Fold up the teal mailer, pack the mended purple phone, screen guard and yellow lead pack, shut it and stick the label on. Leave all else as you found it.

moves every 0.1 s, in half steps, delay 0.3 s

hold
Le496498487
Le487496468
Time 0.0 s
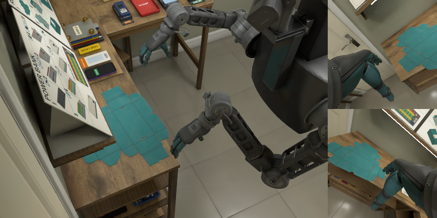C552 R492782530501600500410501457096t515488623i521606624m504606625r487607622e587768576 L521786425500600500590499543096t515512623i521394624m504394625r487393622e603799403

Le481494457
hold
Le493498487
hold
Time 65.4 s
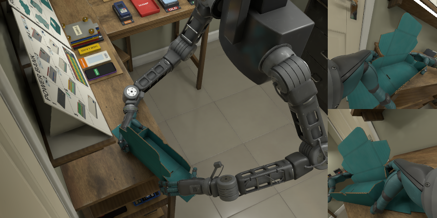C552 R475822449558543430430482431096t515481619i521612620m504614621r487608621e523799566 L512824412460560569589508544096t515530612i521377613m504376613r487375610e638786416

L501498499500498503500t501504497i500512506m500511505r500513504
L499498499t501500499i500501500m500499499r500504502
L497498497t501492505i500498499m500496498
L496498496t501492505i500497498m500496498
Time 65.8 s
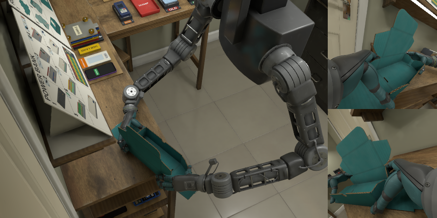C552 R474822449558543430430482431096t515481619i521613620m504614621r487608621e523799566 L509824415461561569590510541096t514528614i521389622m504389623r487389619e635788416

Lt501494503i500503501m500501501r500502500
L497500497500498500500t501495502i500505502m500503501r500503500
L496500499t501494502i500506502m500504501r500503500
L494498497t501494502i500505502m500504501r500502500
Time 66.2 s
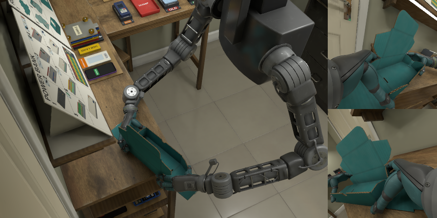C552 R475822449558543430430482431096t515481619i521613620m504614621r487608621e523799566 L508823415460560569590511542096t514524616i521392623m504390623r487394621e635788416

Lt501492503i500507502m500506502r500504500
L497498497t501491503i500506502m500505502r500504500
L497498497t501490504i500507502m500506501r500504500
L494498497t501491503i500507501m500505500r500503500
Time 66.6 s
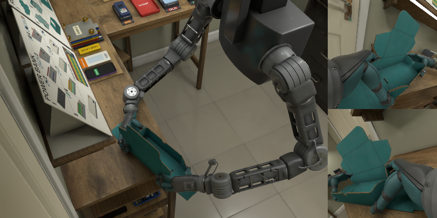C552 R475822449558543430430482431096t515481619i521613620m504614621r487608621e523799566 L507823414460560569590511543096t514518618i521398625m504394624r487397622e634788416

L494500497500498500500t501491503i500508501m500504500r500503500
L497500497t500490502i500507500m500504500r500503500
L499500499t500490502i500508500m500504500r500503500
Rt500498499i500502499m500502499r500509495 L497498497t500487503i500512498m500510499r500508500
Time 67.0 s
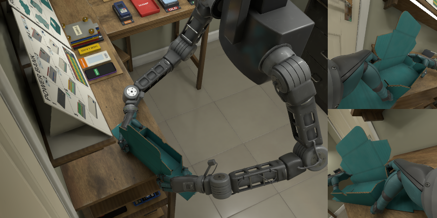C552 R475822449558543430430482431096t515481619i521613620m504614621r487608621e523799566 L507823414460560569590511543092t514510622i521405627m504401626r487402621e634788416

Lt500492503i500509499r500511500
Ri500502499 L496498499t500496501i500505499m500506500r500510500
L496498499t500500499m500503501r500507500
L496498496501498499500t500502499i501500500m500501500
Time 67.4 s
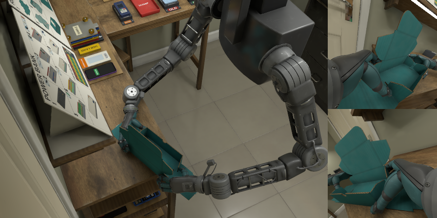C552 R475823449558543430430482431096t515481618i521613620m504614620r487610620e523799566 L506823413459560568589511544075t514500625i521414626m504408625r487407621e633788415

Lm500501500r500503500
Rt500502501i500497502m500498501r500491505 L499500499t501500500m500501500r500503500
Lt501500500i499500500r500502500
Lt501500500
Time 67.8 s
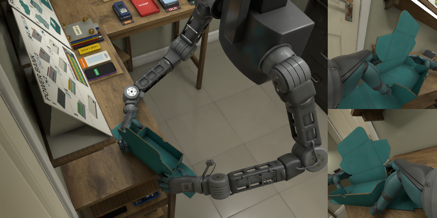C552 R475822449558543430430481431096t515479618i521615619m504616620r487617616e523799566 L505822413459560569589510544068t514499625i521418626m504414625r487418621e632788415

Rt500502501 Lt501501500i500487500m500490500r500485500
Lt502508499i500485500m500484500r500481501
Lt502509499r500483500
Lt502508499i500494500r500491499
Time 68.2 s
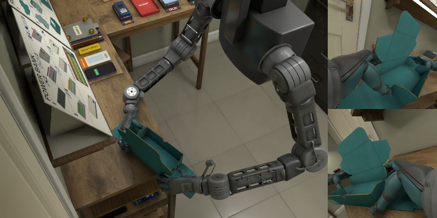C552 R475822449558543430430482431096t515479618i521614620m504614621r487608621e523799566 L505822412459560568589510544069t514501625i521417626m504415625r487421621e632788415

Li500496500
hold
Lt501503499i500496499m500495500r500495500
hold
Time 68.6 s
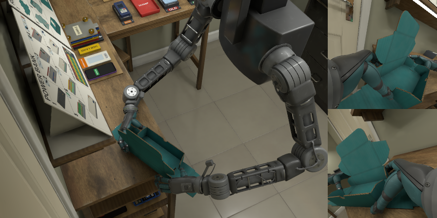C552 R475823449558543430430482431096t515481619i521613620m504614621r487608621e523799566 L505822412459560568589510544095t515510624i521401626m504400625r487400622e632788415

Li500497499
L506500503497502500500t501500500
L516500507497504500500
L521500510t501498501
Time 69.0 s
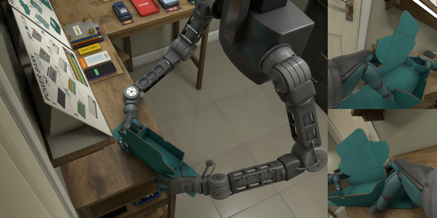C552 R475822449558543431430482431096t515481619i521613620m504614621r487608621e523799566 L505822412459560569589510544096t515514622i521396625m504396626r487395621e632788415

L521500510500502500500t501498501
L517502511t500497501
L513500510
L503500503500502500500t499499500
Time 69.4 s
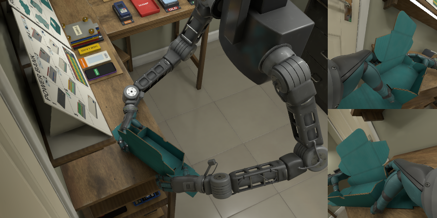C552 R475822449558543430430482431096t515481619i521613620m504614621r487608621e523799566 L508822414460561569590511542096t516514622i521395625m504395625r487394621e635788415

L490500490500506500500
L481500485500506500500
L477500483500506500500t500494502i500506502m500504500r500509500
L480500486501500499500t500491503m500505500
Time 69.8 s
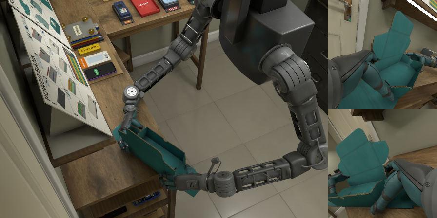C552 R475823449558543430430482431096t515481619i521613620m504614621r487608621e523799566 L510822415461561569590511541096t516511623i521395625m504395625r487394621e637787416

L479498488503492500500t499500500i500498499m500499500r500498500
L477500492503482500500t500503499r500494500
L474500498504474499500t500504499r500494500
L478500509504468499500t501501500i500496499
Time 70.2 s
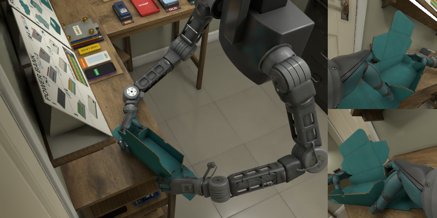C552 R475822449558543430430482431096t515481619i521613620m504614621r487608621e523799566 L506822412464561570592510539094t515508624i521400626m504398625r487401621e632788413

L482498516503464500500
L490498516501474501500
Lt502498501
L507500490500506500500
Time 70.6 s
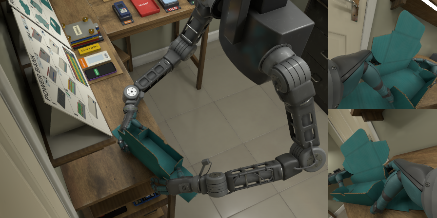C552 R475822449558543430430482431096t515481619i521613620m504614621r487608621e523799566 L501822411452560565584508554096t514514622i521398626m504395625r487394622e631790416

L519500474497518500500t501498501
L532500467497518500500
L536500471499512501500
L527502484499506501500
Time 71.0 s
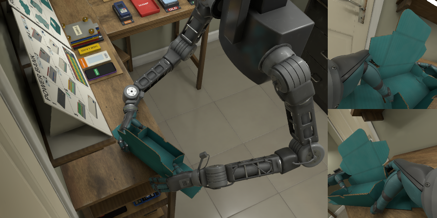C552 R475823449558543430430482431096t515481619i521613620m504614621r487608621e523799566 L500822413446559560578508562096t515512623i521396625m504395625r487394622e632791420

hold
hold
hold
hold
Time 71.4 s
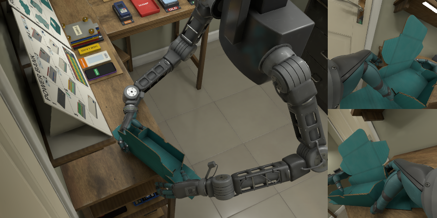C552 R475823449558543430430482431096t515481619i521613620m504614621r487608621e523799566 L507822407452560564584510554096t515511623i521396625m504395625r487394622e636786413

hold
L501500501
L503502500
hold
hold
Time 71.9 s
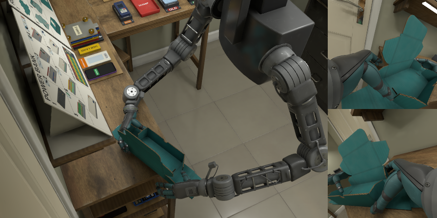C552 R475823449558543430430482431096t515481619i521613620m504614621r487608621e523799566 L507822407452560564584510554096t515511624i521396625m504395625r487394622e636786413

hold
L516502512499504499500t500506497i500490495m500492496r500492496
L532504525t500505498i500496498m500496498r500496498
L533508535499494496500t499511494i500487493m500488493r501492495
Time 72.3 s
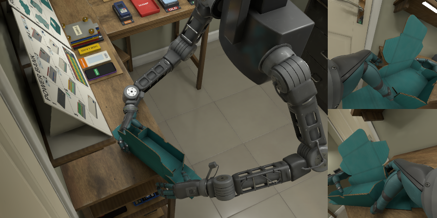C552 R475822449558543430430482431096t515481619i521613620m504614621r487608621e523799566 L507823407452560564584510554096t515511624i521396625m504395625r487394622e636786413

L526508539497486494500t503511493i500488493r500491495
L513504527499488496500t501509494i500488493r500492495
Lt499504497i500493495
Li501495495
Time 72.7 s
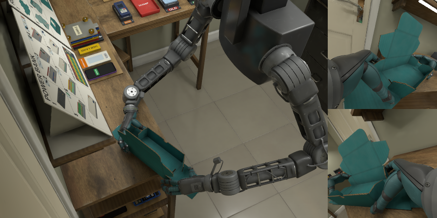C552 R475823449558543430430482431096t515481619i521613620m504614621r487608621e523799566 L513824412452562562583509555096t515519619i521389622m504385620r488386617e642784415

Li501493494
Li501496496
Li500501500
L496500510500494503500t500501499i500502500m500498498r500498499
